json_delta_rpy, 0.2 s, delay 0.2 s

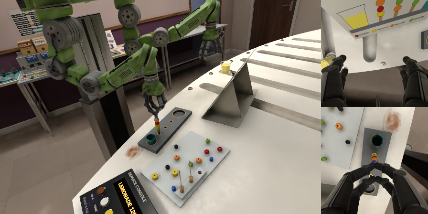R 408 -79 146, 0 0 -100, -98 -19 0, 0, tips 18 -5 146, 18 7 147, -18 8 146, -18 -4 147. L 447 442 242, 0 0 -100, -28 -96 0, 126, tips 18 74 147, 18 -74 147, -18 -74 147, -18 74 147. Base. Camera 881 -604 595, -55 65 -52, 80 58 -14

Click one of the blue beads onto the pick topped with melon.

{"right": {"position": {"x": 0.0, "y": 0.2, "z": -6.4}}}
